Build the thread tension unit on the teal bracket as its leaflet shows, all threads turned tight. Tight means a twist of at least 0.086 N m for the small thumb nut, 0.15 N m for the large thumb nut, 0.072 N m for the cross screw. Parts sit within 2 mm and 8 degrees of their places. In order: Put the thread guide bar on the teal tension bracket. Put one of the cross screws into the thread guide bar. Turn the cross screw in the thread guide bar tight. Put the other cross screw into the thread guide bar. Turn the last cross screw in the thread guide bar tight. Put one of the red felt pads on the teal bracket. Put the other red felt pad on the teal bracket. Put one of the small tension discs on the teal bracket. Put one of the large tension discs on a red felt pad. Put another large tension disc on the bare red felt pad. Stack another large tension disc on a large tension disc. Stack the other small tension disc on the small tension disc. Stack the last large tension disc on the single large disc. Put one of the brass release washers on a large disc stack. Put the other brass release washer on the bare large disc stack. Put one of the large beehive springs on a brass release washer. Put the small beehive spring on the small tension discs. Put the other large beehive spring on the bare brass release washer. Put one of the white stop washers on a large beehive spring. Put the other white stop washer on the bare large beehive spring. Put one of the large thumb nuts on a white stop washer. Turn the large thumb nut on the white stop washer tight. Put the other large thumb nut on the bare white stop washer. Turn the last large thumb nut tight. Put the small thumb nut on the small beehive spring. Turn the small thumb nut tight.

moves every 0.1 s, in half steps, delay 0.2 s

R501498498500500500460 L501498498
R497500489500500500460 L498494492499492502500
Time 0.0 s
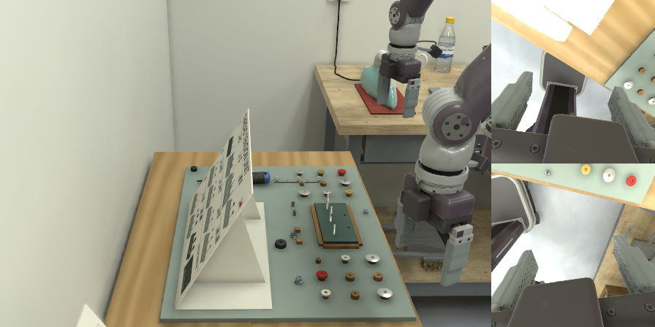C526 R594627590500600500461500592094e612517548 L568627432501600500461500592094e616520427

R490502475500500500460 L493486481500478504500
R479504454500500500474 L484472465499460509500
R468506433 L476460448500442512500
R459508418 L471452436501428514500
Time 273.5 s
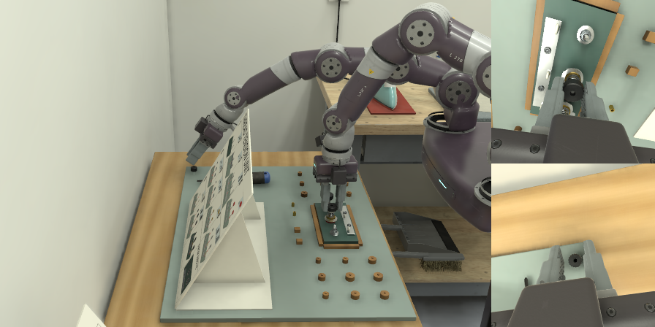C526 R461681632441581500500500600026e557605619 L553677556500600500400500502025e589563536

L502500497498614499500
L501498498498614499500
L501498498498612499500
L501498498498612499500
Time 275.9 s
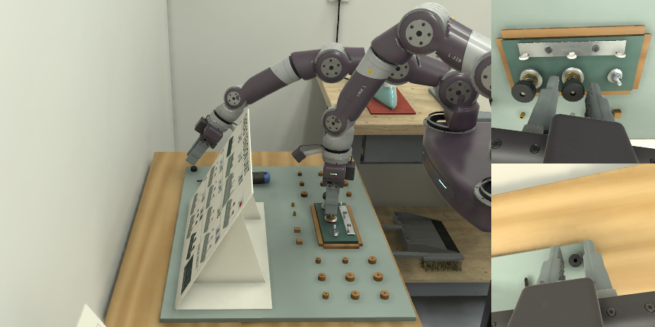C526 R461681632441581500500500600026e557605619 L553677556500600500473500404033e589563536

hold
L501498498
hold
hold
hold
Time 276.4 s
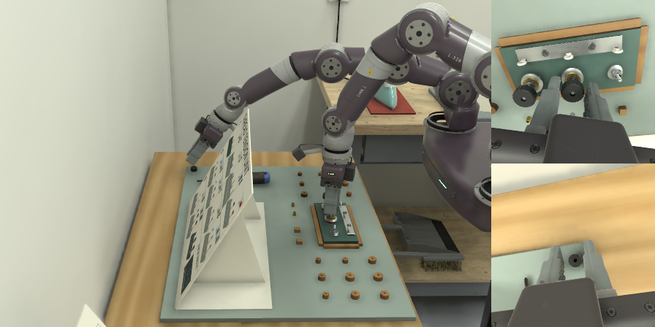C526 R461681632441581500500500600026e557605619 L553678556500600500469500405032e589563536

L501498498500454500500
L501498498502406501500
L503498499502388501500
L504498498500388500500
L501498498500388500500
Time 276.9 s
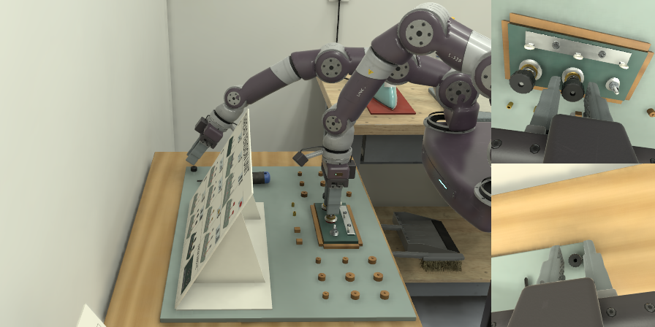C526 R461681632441581500500500600026e557605619 L553678556500600500523500403032e589563536

L501500498502388501500
L503500499502386501500
L503498499500386500500
L501498498500388500500
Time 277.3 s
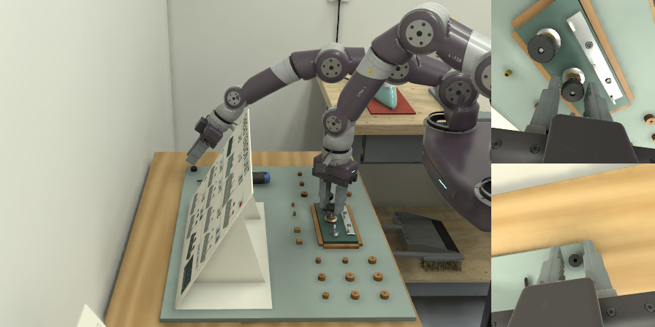C526 R461681632441581500500500600026e557605619 L553678556500600500582500443032e589563536

L501498498502388501500
L501498498502388501500
L503498499502388501500
L503498499502388501500
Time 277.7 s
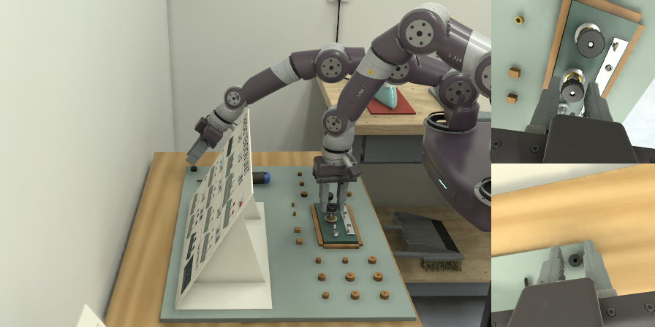C526 R461681632441581500500500600026e557605619 L553678556500600500597500523032e589563536

L501498498502388501500
L501498498503388499500
L503498499503386499500
L504498498500386500500
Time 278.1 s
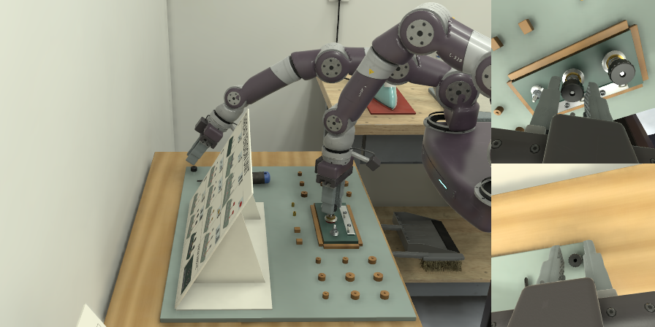C526 R461681632441581500500500600026e557605619 L553678556499600500549501587032e589563536

L502498497500396500500
L501500498502434501500
hold
hold
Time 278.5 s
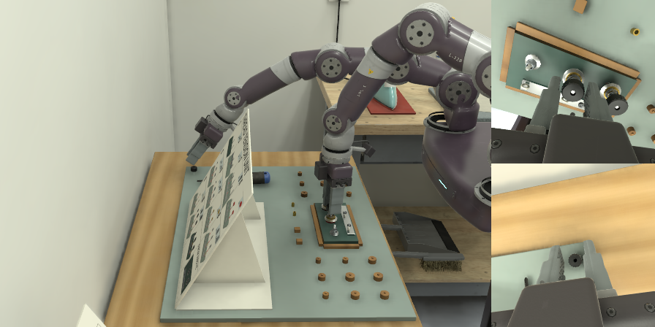C526 R461681632441581500500500600026e557605619 L553678556500600499473501596032e589563536

L501498498500500500486
hold
hold
L503498499
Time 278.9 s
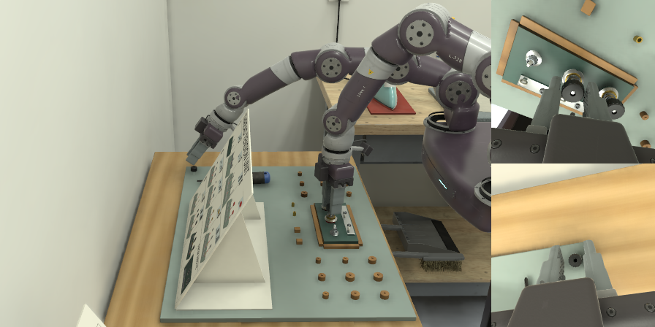C526 R461681632441581500500500600026e557605619 L553678556500600500468500595025e589564536

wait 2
L503498499500546500490
L503498499500592500500
L503498499500610500500
L503498499498612499500
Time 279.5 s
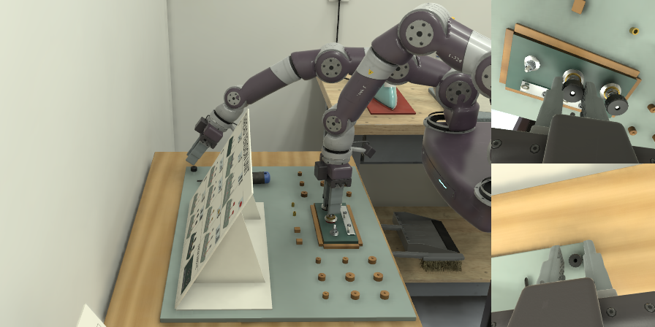C526 R461681631441581500500500600026e557605619 L553678556500600500491500600025e589564536

L503498499498612499500
L503498499497610501500
L503498499497612501500
L503498499498612499500
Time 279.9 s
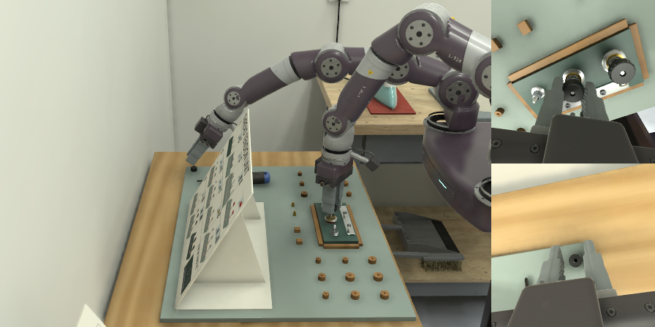C526 R461681631441581500500500600026e557605619 L553678556500600500567500574025e589564536

L503498499500612500500
L503498499500612500500
L503498499500610500500
L503498499498608499500
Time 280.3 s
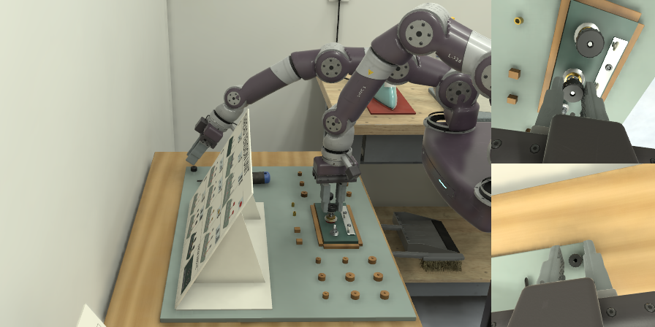C526 R461681631441581500500500600026e557605619 L553678556500600500600500501025e589564536

L503498499497598501500
L503498499499580502500
L503498499500562500500
L501498498500544500500
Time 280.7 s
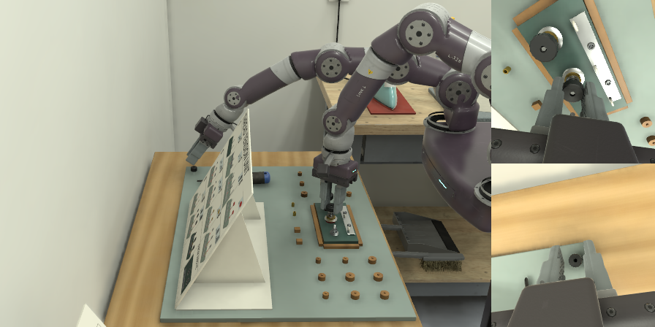C526 R461681631441581500500500600026e557605619 L553678556499600499574500433025e589564536

L501498498500524500500
hold
L501498498500502500500
hold
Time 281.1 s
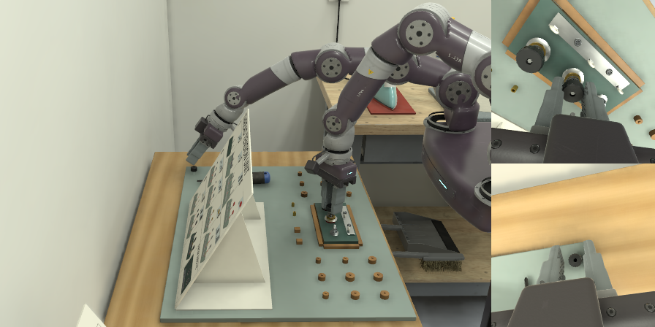C526 R461681632441581500500500600026e557605619 L553678556500600500554500416025e589563536

L501498498500504500500
L501498498500518500500
L503498499500530500500
L503498499500524500500
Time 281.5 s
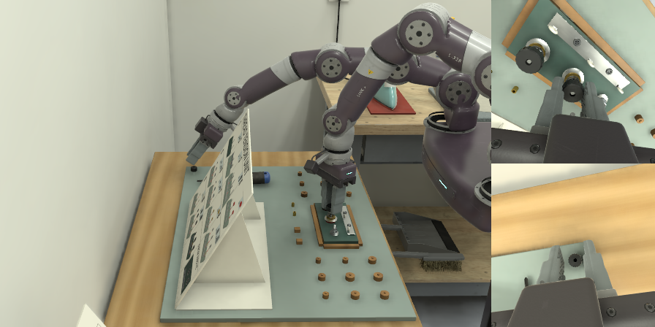C526 R461681632441581500500500600026e557605619 L553678556500600499551500414025e589564536

hold
hold
L501498498500516500500
L501498498500530500500
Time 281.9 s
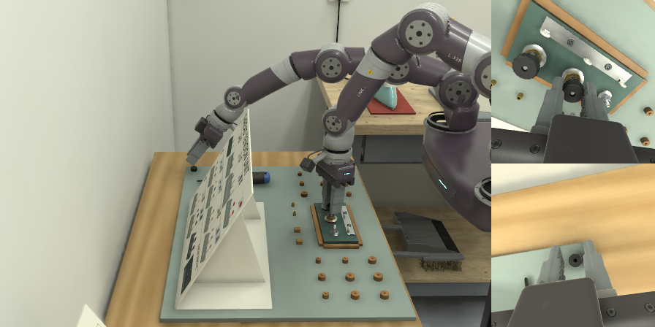C526 R461681632441581500500500600026e557605619 L553678556500600499540500408025e589563536

L501498498500524500500
hold
hold
R504510498 L501498498500502500510
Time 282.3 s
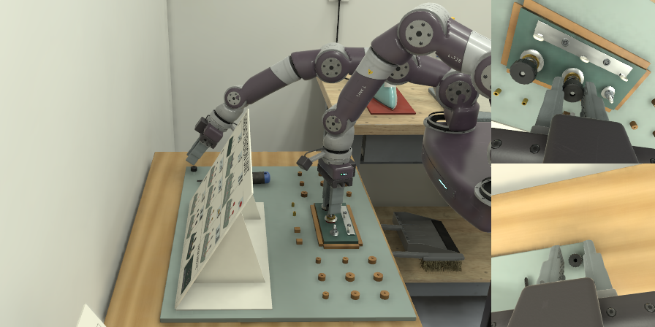C526 R461681631441581500500500600026e557605619 L553678556500600499527499404025e588564536

R502524497 L501498498502502501507
R502528497
R504524498 L503498499500500500500
R504512498
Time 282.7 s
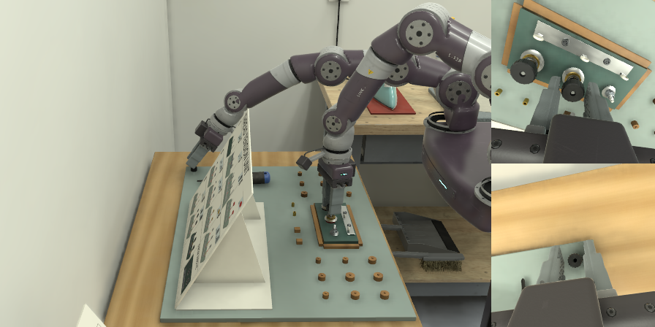C526 R461684631441581500500500600026e557607619 L553678556500600500526500403032e588563536

hold
hold
R503496499500500500483
hold
hold
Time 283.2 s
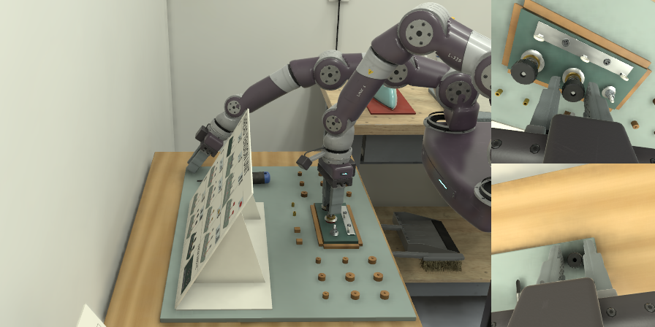C526 R461687631441581500500500600026e557610619 L553678556500600500526500403032e589563536

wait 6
R502496497
hold
hold
hold
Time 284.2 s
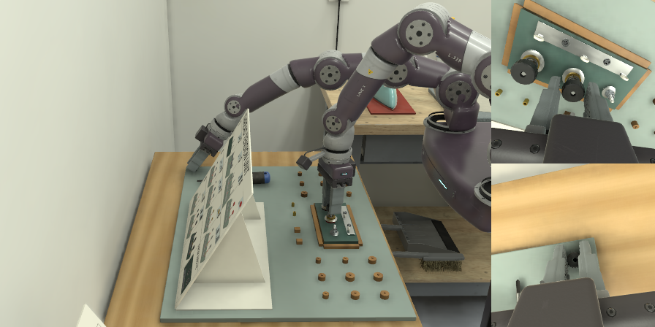C526 R461687631441581500500500600017e557610619 L553678556500600500526500403032e589563536

R503492499 L502492497
R505484496 L502484497500498500500
R517474484 L505474489500490500500
R530468467 L509468477500474500500
R552470443 L517474457502442501500
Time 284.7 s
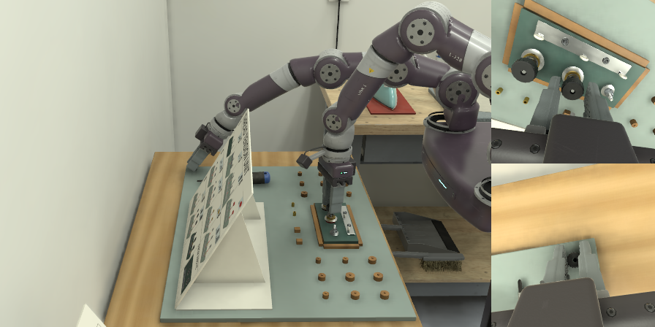C526 R461686631441581500500500600017e557608619 L553676556500600500526500404032e589562536

R568476424 L524484437502414501500
R577478416 L527488425500400500500
R578480414498498499500 L528488423500396500500
R577480416 L528490423500396500500
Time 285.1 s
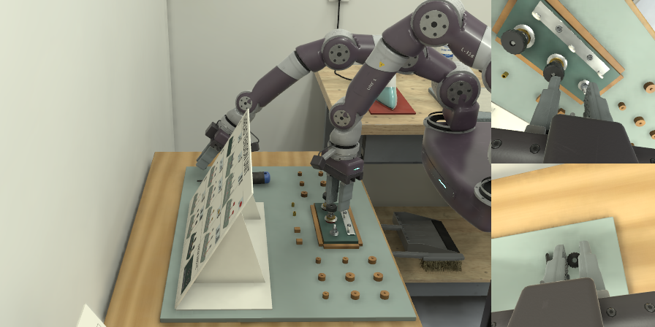C526 R471680620441580500500500600017e561593613 L556671548499600500561501421032e593557530

R575476419 L528490423500396500500
R574466418 L528490423498396499500
R571458422 L528488423499396497500
R570450428 L528488423500396500500
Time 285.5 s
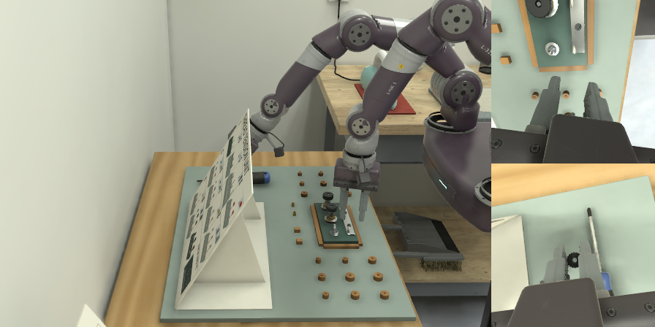C526 R489675601440580500500500600017e570574600 L562669530499600501600501496032e599552518

R569444430 L528490423500396500500
R573448430 L528490423498396499500
R577456428 L527490425498396499500
R578472426 L527490430498402499500
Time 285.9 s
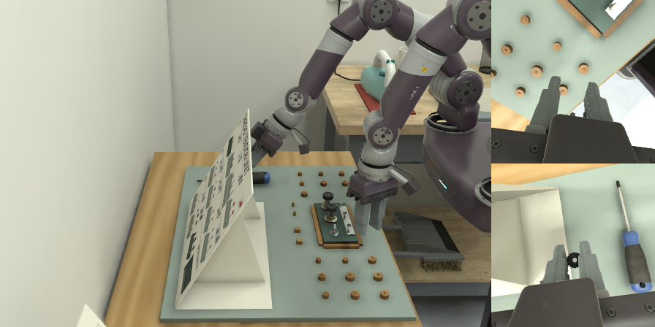C526 R501665587441580500500500600017e577563594 L567667515499600501581500559032e603550512

R583486426 L525490433498410499500
R585498426 L520492449498432499500
R587504424 L513494468498456499500
R587506424 L507496485498478499500
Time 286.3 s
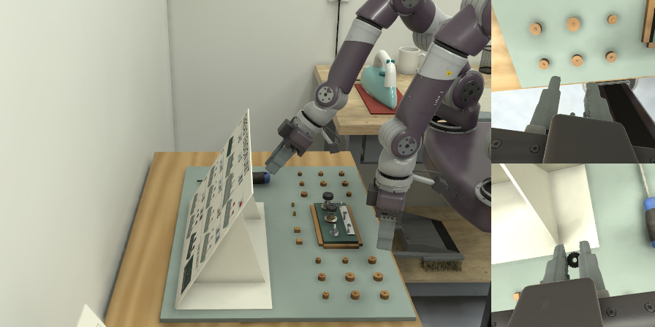C526 R517659571440580500500500600017e588554585 L572665500500600501521499598032e608548506

R585508426498498499500
R585510426
R583516429 L502498501
R569538441
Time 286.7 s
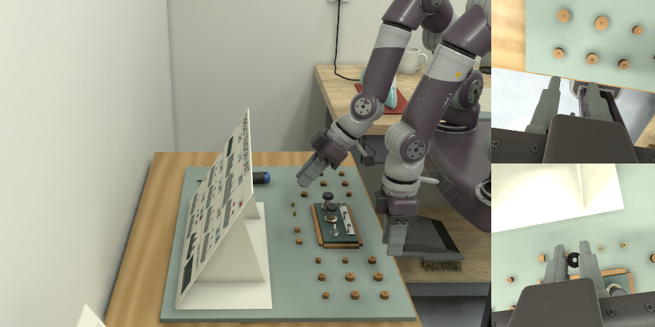C526 R537660554441580500499500600017e599553573 L574665496500600500500500600032e609547504

R552560457
R527558475
R511544490
R503524499
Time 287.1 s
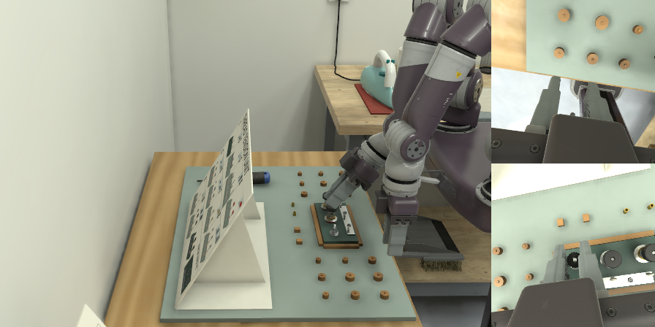C526 R549667543441580500499500600017e601557564 L574664496500600500500500600032e609547504

hold
R502498501
hold
hold
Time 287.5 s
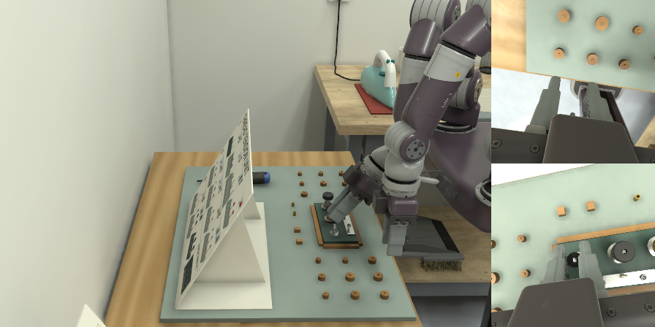C526 R550674542441581499499500600017e600562560 L574665496500600500501500600032e609547504

hold
R501498503 L501498503
R500500504 L501498506
hold
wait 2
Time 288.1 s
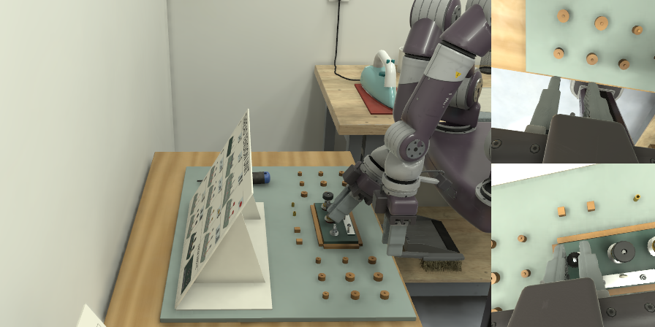C526 R550674542441581499499500600017e600562560 L574665496500600500501500600032e609547504

R501506503
R498512503
R498514503
R500514504
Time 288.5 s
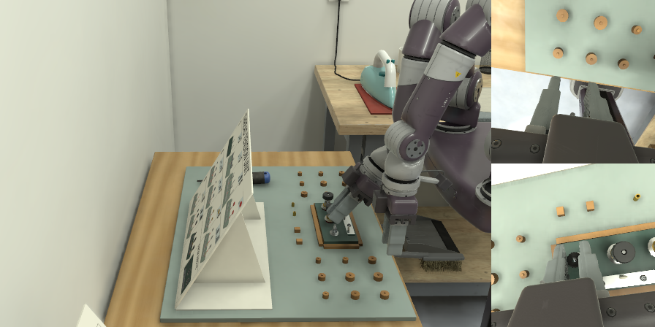C526 R550675542441581499499500600017e599562560 L574665496500600500501500600032e609547504

R502514504
R502512501
hold
R503510502
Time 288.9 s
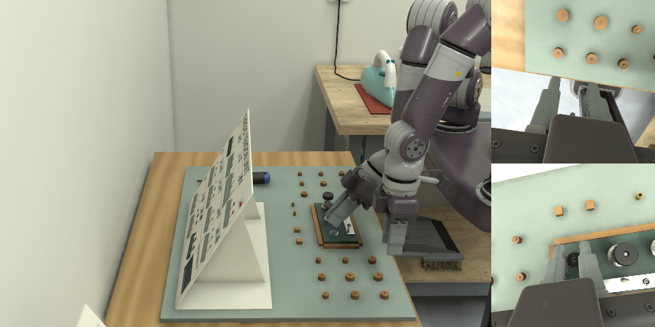C526 R550677542440580499499501600017e598565559 L574664496500600500501500600032e609547504

hold
hold
R501498503
R498484503
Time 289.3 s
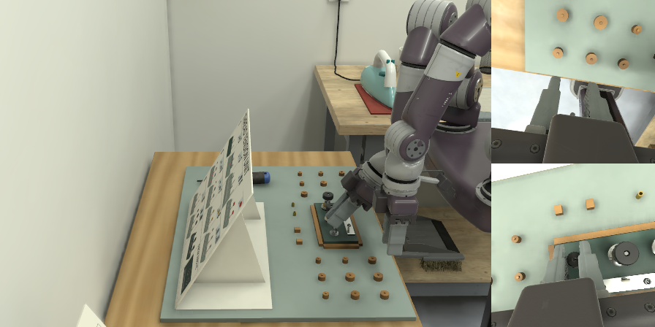C526 R550678542441581499499500600017e598565558 L574665496500600500501500600032e609547504

R496486502
R498496503
R499506502
R499512502
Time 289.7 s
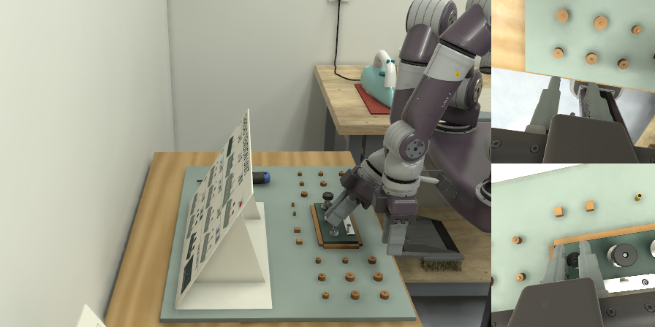C526 R549677542441581499499500600017e598564559 L574664496500600500501500600032e609547504

R502508501
R502508501
hold
hold
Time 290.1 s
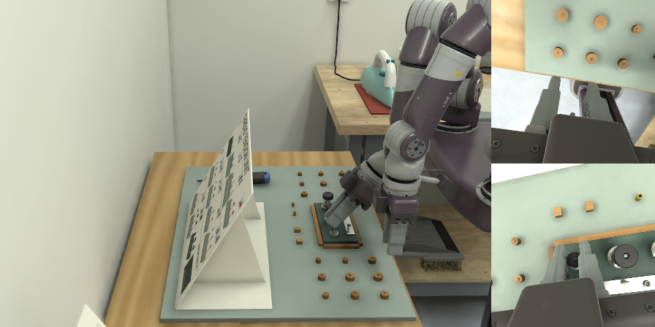C526 R549677543440580499499501600017e597565559 L574664496500600500501500600032e609547504

R502500501
R502492501
R499492502
R499496502
